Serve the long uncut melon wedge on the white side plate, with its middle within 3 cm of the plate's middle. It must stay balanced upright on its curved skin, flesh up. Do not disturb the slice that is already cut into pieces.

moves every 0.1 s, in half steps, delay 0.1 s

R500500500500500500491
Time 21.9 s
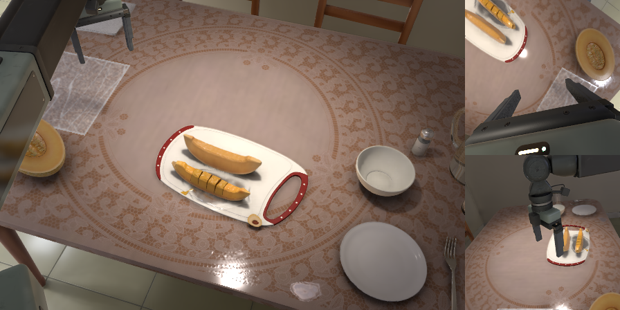C551 R430683473501600500409501458110e428616449

R507500496500498500500
R522500489499494498482
R545500479495488495500
R569498469493482494489
R585498461492476492500
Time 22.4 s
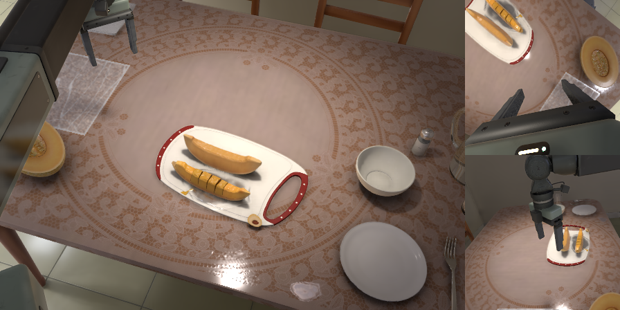C551 R440683469504600497414502450082e434616446

R595498456491472489491
R602496453489472489500
R604494452489472489491
R604494454491470489500
R602494453491470489500
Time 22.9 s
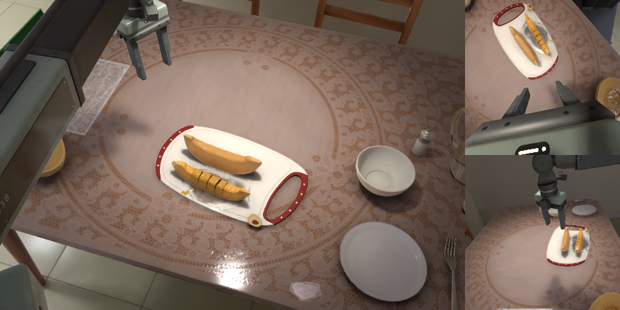C551 R467682456514598490431503428064e451616438

R604492454489472489500
R604492454489472489500
R599490457491472489500
R590490460492476490500
R571492470492480490500
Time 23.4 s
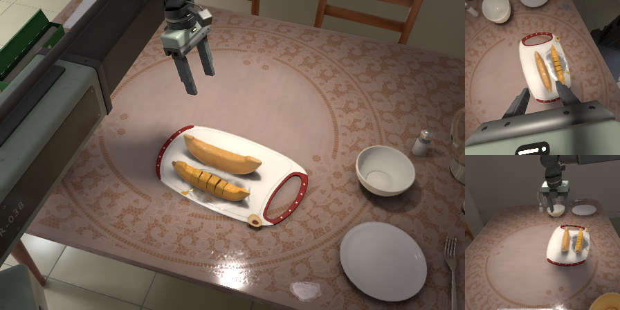C551 R494680443526596487452501412064e468616429

R549496480496486493500
R526496488497494495500
R510496494499498498500
hold
hold
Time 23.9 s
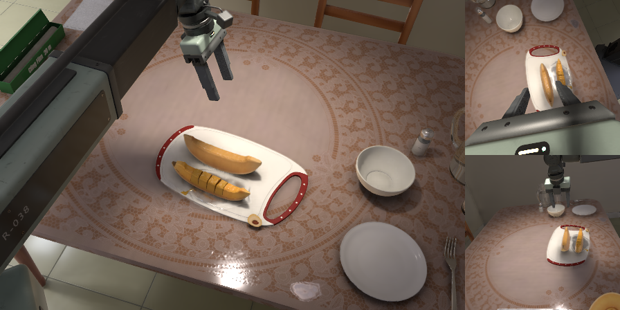C551 R501679440530594486458500409064e471616426

R498500499
R500506500e500506500
R500516500e502516501
R500530500e500530500
R500540500e500540500
R500548500e504542501
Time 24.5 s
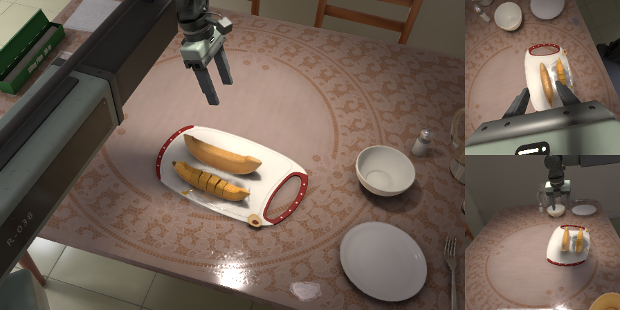C551 R501685440530594486458500409064e471622426

R500556500e507544498
R500556500e507544498
R500554500e504542499
R499552502e500542500
R499554502e502542501
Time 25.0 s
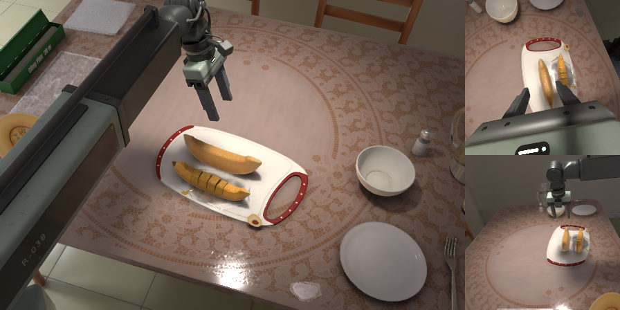C551 R501698440529595487458500409064e472634426

R498554499e502544501
R500552500e501542498
R500554500e502544501
R500552500e502542501
R500552500e500544500
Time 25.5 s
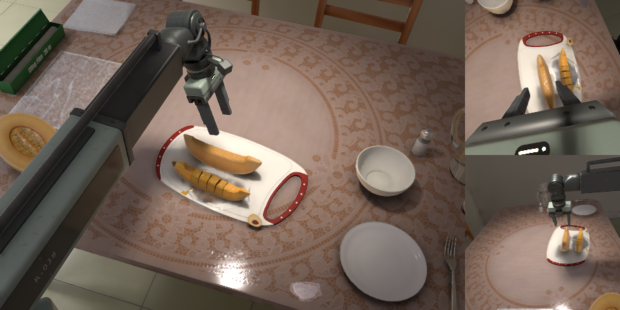C551 R501710440529595487458500409064e472647426

R500554500e502544499
R500554500e502542499
R500552500e500542500
R500550500e500544500
R500544500e495542503
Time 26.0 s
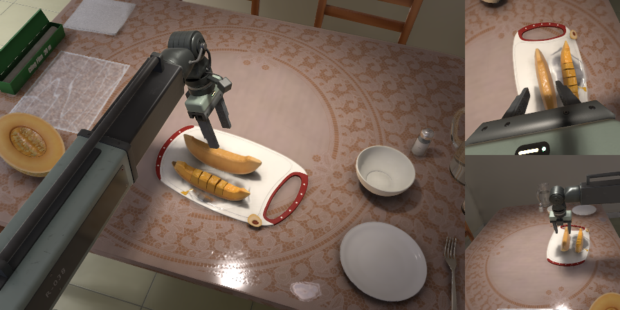C551 R501723440529595487458500409064e472659426

R498532499e495534503
R500516500e498516501
hold
R500498500
hold
hold
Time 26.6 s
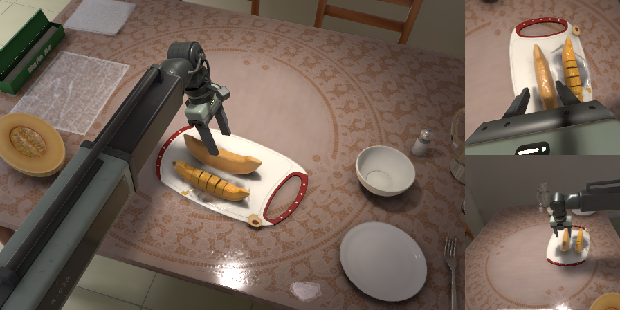C551 R501727440530594486458500409064e471664426

hold
R503500497
R508500494
R511500489500498500500
R512500487
R511500489
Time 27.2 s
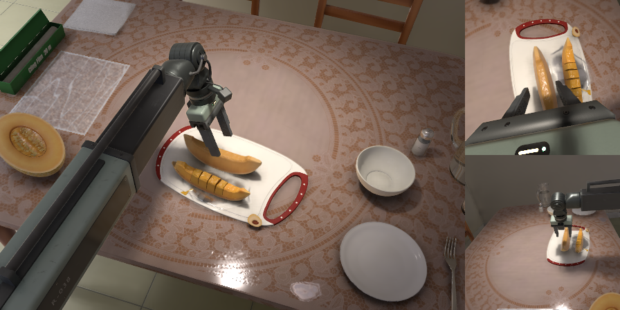C551 R503727438530594486459500409064e473664424

R508500492
hold
hold
hold
R500504500
R500516500e502516501
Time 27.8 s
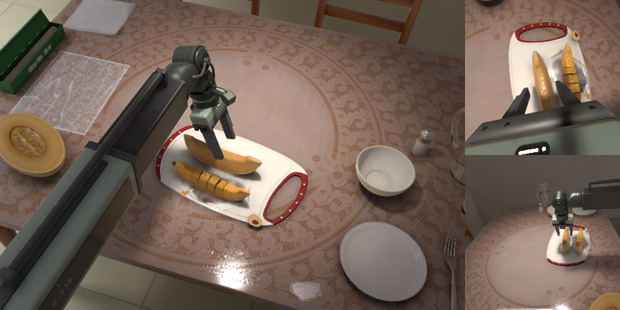C551 R504727437530594486459500409064e474664423

R500534500e504532499
R500548500e504542499
R500554500e507546498
R500552500500500500500e507544498
R500548500e502544501
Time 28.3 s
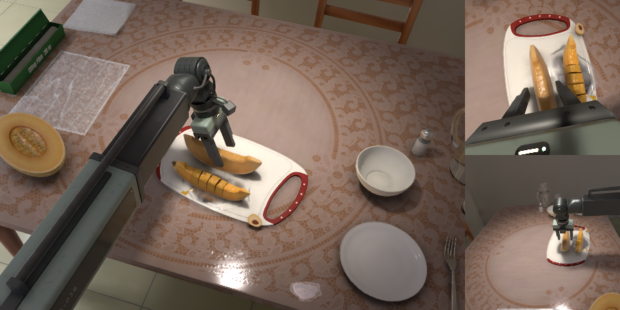C551 R504738437529595487459500409064e475676423

R500534500e497536503
R500516500e497518503
hold
hold
hold
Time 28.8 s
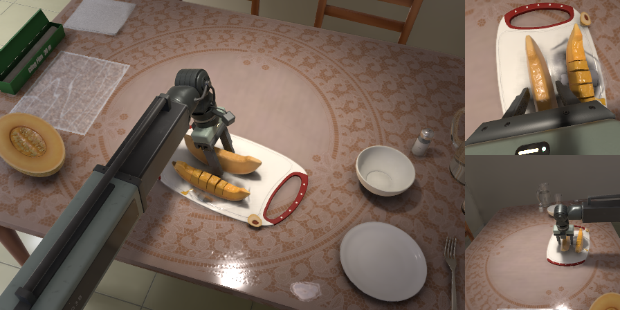C551 R504744437530594487459500409064e474680423

R500500500500500500497
hold
hold
hold
R500500500500500500497
hold
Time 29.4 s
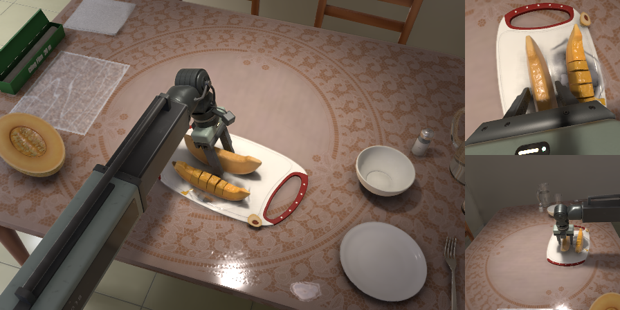C551 R504744437530594487459500409058e474680423

R500500500500500500497
hold
R500500500500500500497
hold
R500500500500500500497
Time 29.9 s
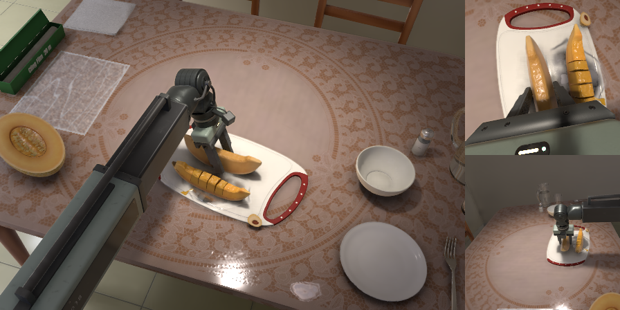C551 R504744437530594487459500409052e474680423

hold
R500500500500500500497
hold
R500500500500500500497
hold
R500500500500500500497
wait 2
R500498500500500500497
R500488500e500490500
R500474500e500474500
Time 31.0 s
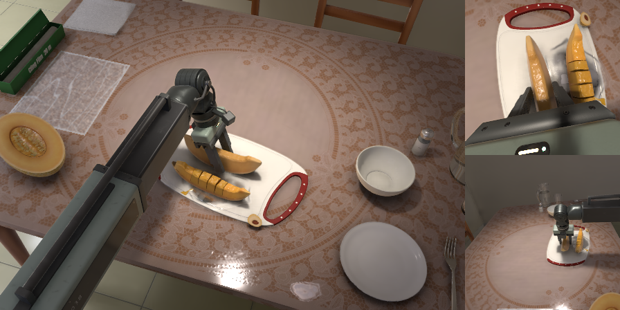C551 R504743437530594487459500409049e474679423

R500458500e498462501
R500446500e493456504
R498440499e491456504
R498444499e495458503
R500444500e498456501
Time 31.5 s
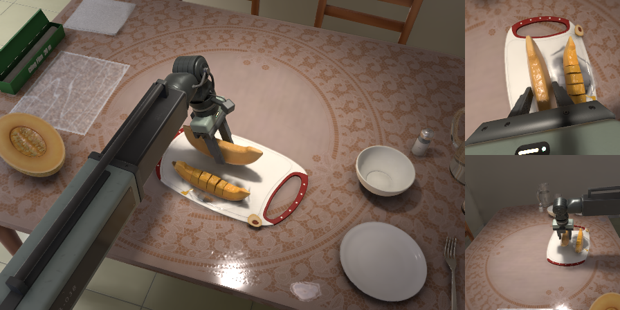C551 R504732437532594486459500409049e473668423

R500450500e502458501
R500464500e507462498
R500482500
R500496500
hold
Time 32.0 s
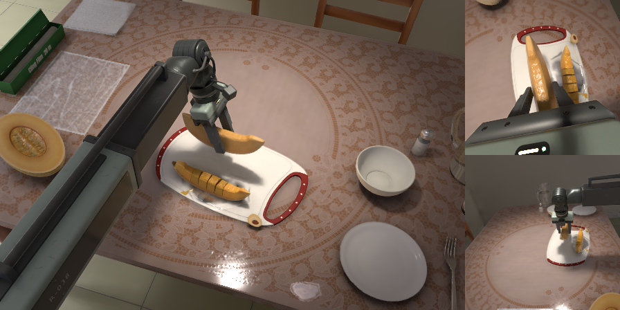C551 R504723437530594487459500409049e474660423

hold
R508500492
R521500483500498500500
R539500471
R555498459
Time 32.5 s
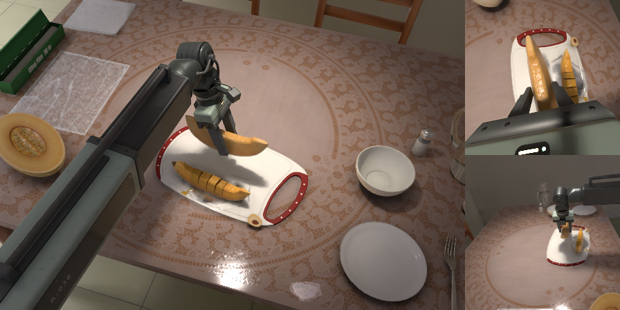C551 R509723433530595487460500408049e478660420

R568498448500498500500
R578498441
R583498438
R584498436499498498500
R584498436
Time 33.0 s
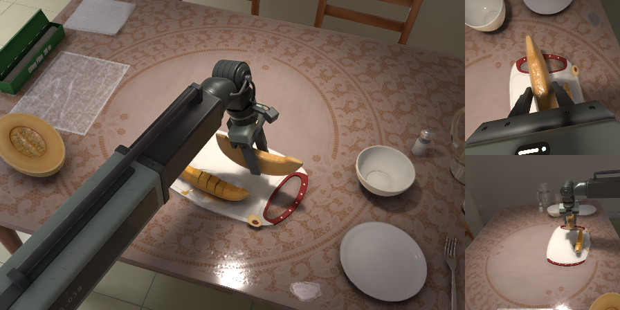C551 R530723417530594487461500408049e496660405

R586498436500498500500
R583500438500498500500
R583498438
R586498436501498498500
R586498436499496498500
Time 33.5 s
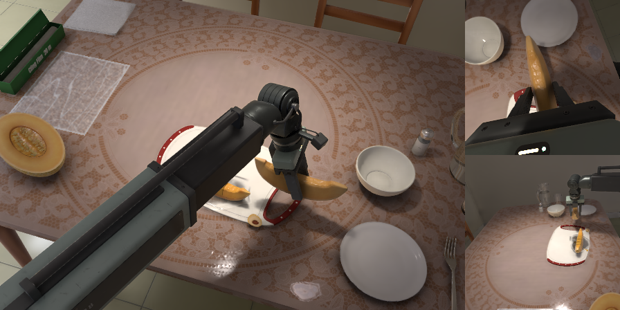C551 R554723399530595488463500407049e516660389

R584498436
R584498436
R584498436500498500500
R584498436
R583498438501498498500
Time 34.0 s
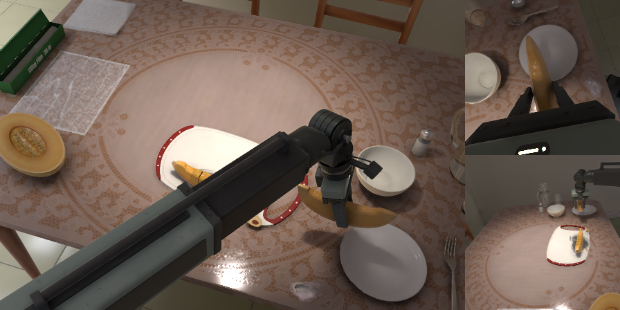C551 R577723381530595488465500406049e537660374

R580498441
R573500445499498498500
R560500454
R542498468
R527498478
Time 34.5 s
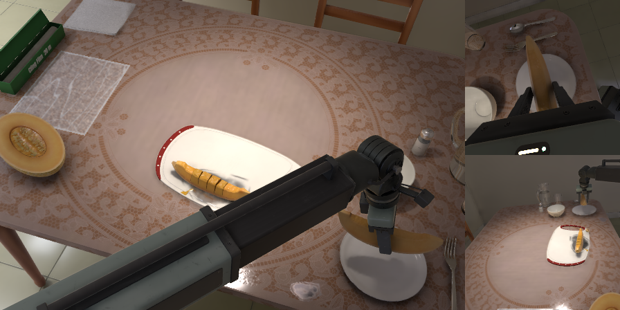C551 R595724367531594489467500406049e552660362

R513498491
R502498499500498500500
hold
R500498500500500500500
hold
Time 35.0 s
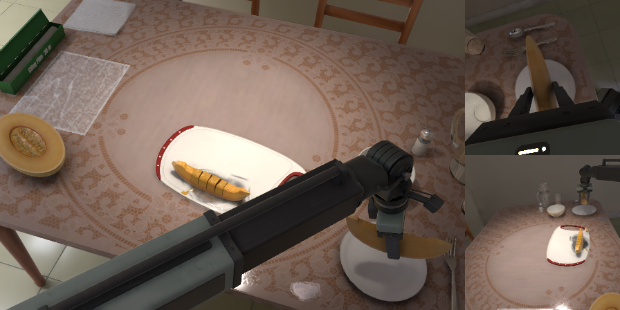C551 R597723366531594489467500405049e554660361

R498508501e498510501
R498524501e498526501
R500540500e502538501
R500552500e505544497
R500554500e507544498
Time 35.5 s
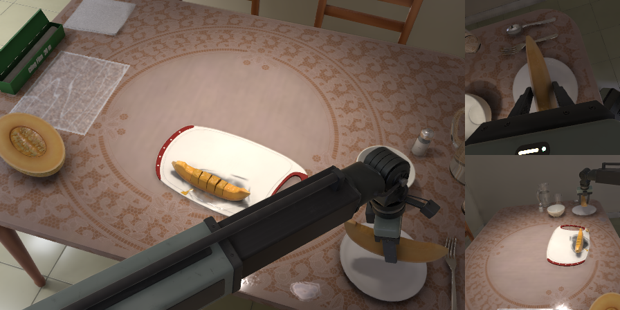C551 R597731366531595489467500406049e554668361

R500552500e504544499
R498552499e501542498
R498548499e498542499
R500538500e493542502
R500520500e496524501
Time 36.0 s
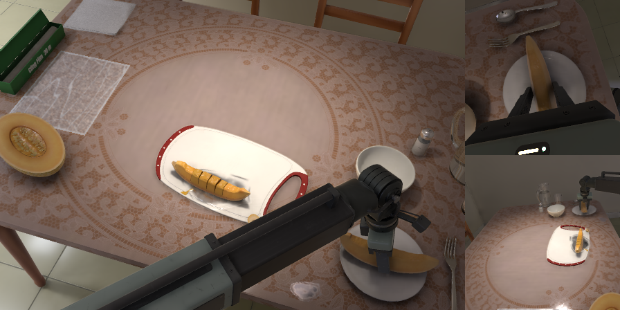C551 R597743366531594489467500406049e554680361

Re498506499
hold
hold
hold
R500502500500500500518
hold
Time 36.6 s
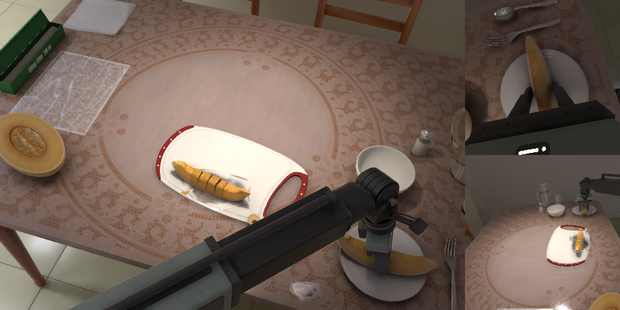C551 R597744366531594489467500406049e554681361

hold
hold
hold
hold
hold
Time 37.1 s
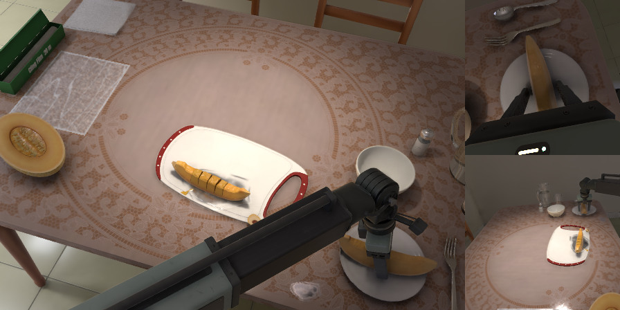C551 R597744366531594489467500406067e554681361

hold
R500496500
R500488500e500488500
R500474500e500474500
R500460500e498464501
R500450500e495456503
R499440502e489456503
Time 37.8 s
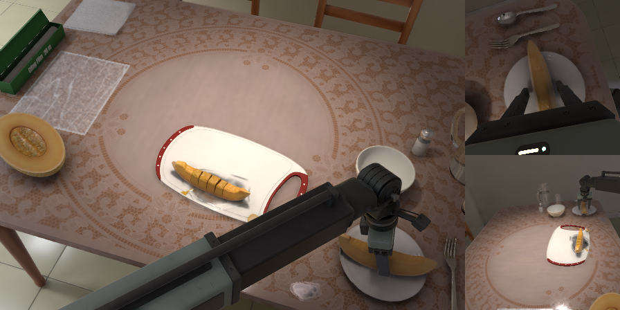C551 R597738365531594489467500406067e554673361

R500444500e493456502
R500448500e498458499
R500448500e500456500
R498446499e498458501
R500446500e498456499
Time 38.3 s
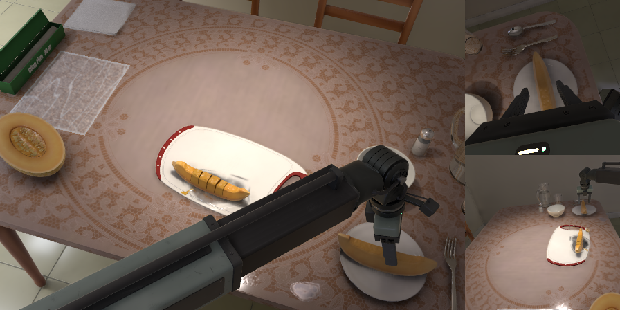C551 R597725366533594488467500406067e553661361

R500448500e500456500
R500454500e502458499
R500466500e507462498
R500484500e504482499
hold
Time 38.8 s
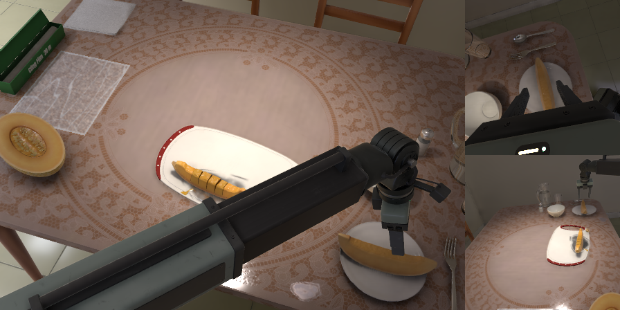C551 R597714366531594489467500406067e554651361

hold
hold
hold
hold
hold
